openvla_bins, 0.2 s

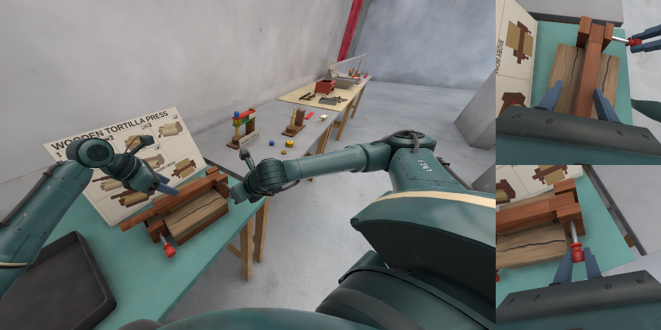R -37 93 547, -43 34 84, 74 -41 54, 22. L -244 65 513, 40 44 81, 68 45 -58, 58. Base. Head -31 37. Camera 495, 0 -80 -60

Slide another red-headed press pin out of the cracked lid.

129 128 127 128 128 128 28 128 128 128 128 128 128 134 128 128 128 128 128
